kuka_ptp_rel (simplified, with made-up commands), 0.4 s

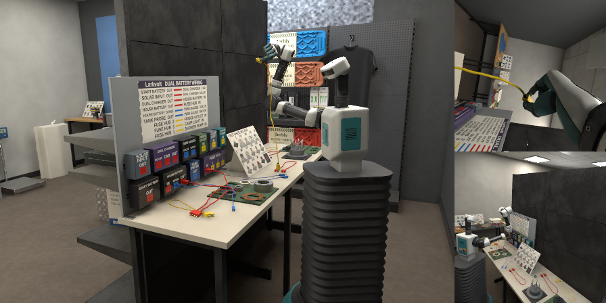R joints 104 40 101 106 -104 -44, 362 -235 1544, 83 38 -42, -31 93 21, 3, tips 16 34 124, 16 59 126, 6 45 63, -10 43 56, -22 42 51. Torso joints 335. Base. Camera 627 1579 1453, -4 -98 -21, -100 5 -2

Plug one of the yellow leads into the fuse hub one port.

PTP_REL {A1 -1.69, A2 4.77, A3 2.98, A4 8.47, A5 -0.73, A6 0.67}
GRIP(0.0)
